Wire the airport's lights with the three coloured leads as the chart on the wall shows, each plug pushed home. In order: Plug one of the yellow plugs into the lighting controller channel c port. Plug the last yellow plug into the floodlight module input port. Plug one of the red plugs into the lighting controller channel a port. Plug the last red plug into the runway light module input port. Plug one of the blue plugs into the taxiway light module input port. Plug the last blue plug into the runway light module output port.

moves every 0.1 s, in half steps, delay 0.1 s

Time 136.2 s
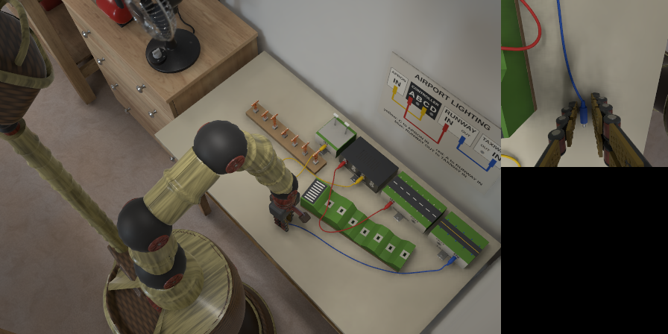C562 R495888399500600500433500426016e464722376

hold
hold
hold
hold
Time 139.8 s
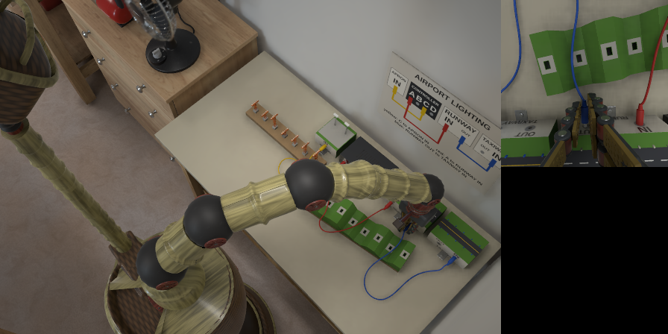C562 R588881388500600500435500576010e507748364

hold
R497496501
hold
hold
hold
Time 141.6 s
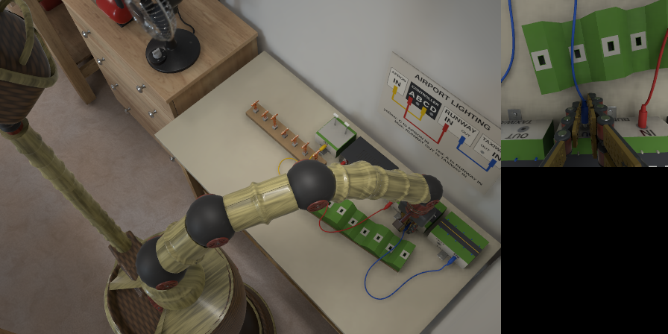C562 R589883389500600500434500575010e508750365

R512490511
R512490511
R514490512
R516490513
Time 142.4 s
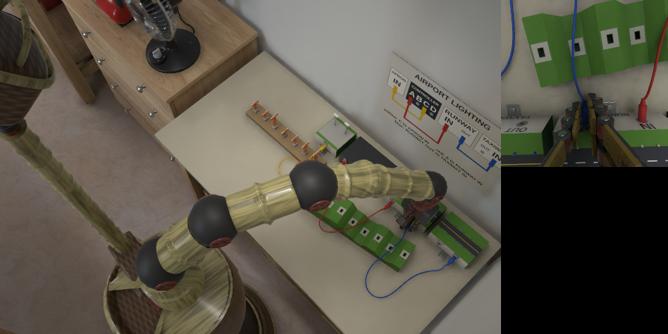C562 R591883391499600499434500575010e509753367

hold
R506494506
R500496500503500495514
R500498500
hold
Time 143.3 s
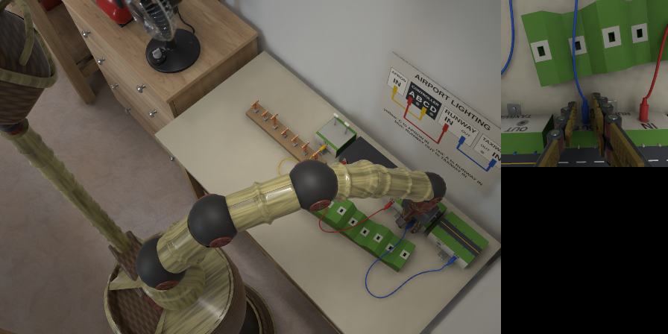C562 R591883391500600500434500575024e509751366

R490474497
R486454492
R475430480
R461420470
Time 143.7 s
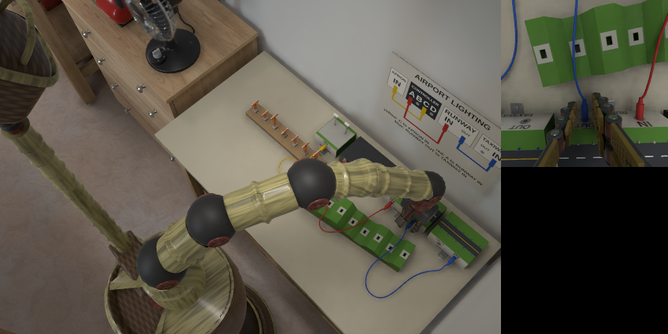C562 R590877390501600501434500575024e505745364

R454422464
R452436463
R457452466
R463464471
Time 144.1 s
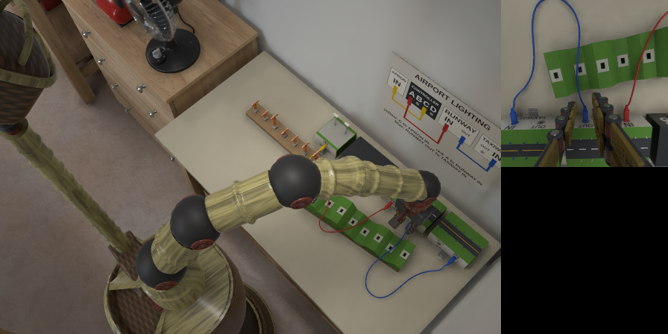C562 R581863382502600501434500575024e496732359

R475480482
hold
R497496501
hold
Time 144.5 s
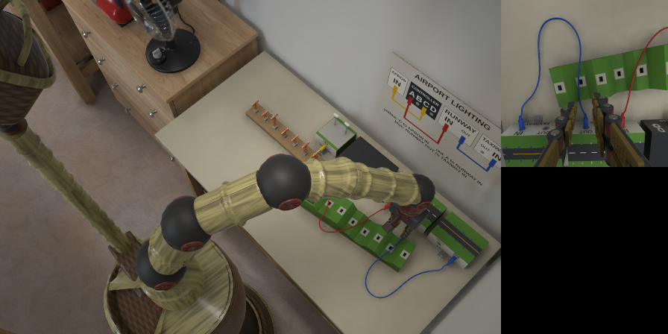C562 R578860379501600501434500575024e494729358

hold
hold
hold
hold
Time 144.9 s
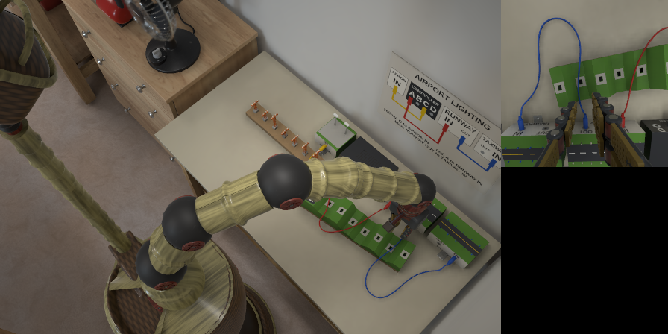C562 R578860379501600501434500575024e494729358

hold
hold
hold
hold
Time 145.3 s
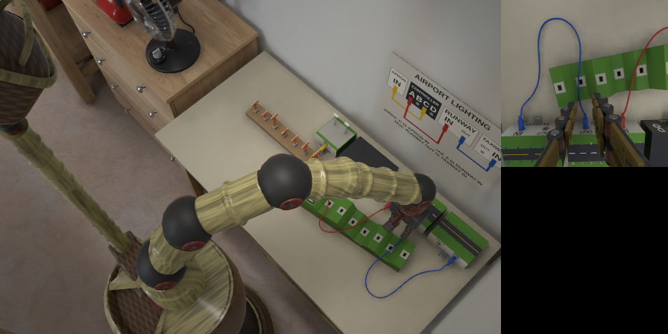C562 R578860379501600501434500575024e494729358

hold
hold
hold
hold
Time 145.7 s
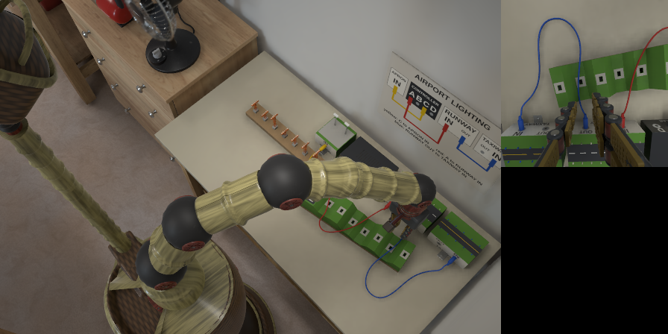C562 R578860379501600501434500575024e494729358

done
